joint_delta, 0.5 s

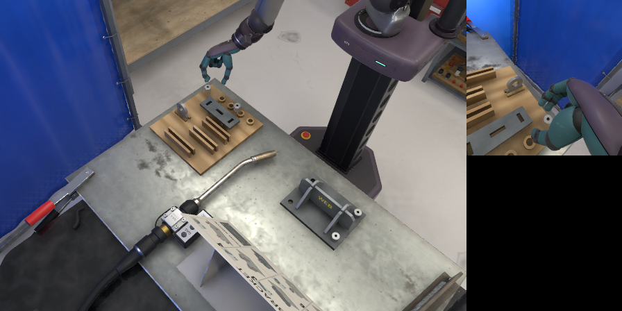R joints 33 52 -16 118 -29 -38 57, 432 -307 119, 34 17 -93, 54 -84 4, 38, tips 14 20 125, 24 74 125, 6 73 126, -10 40 66, -22 39 60. Torso joints 805. Base. Camera 1092 375 1072, -42 -37 -83, -70 71 3

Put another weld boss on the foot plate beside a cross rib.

R549572509424484507557499t500500500i500500501m500500500r500500500l501500499
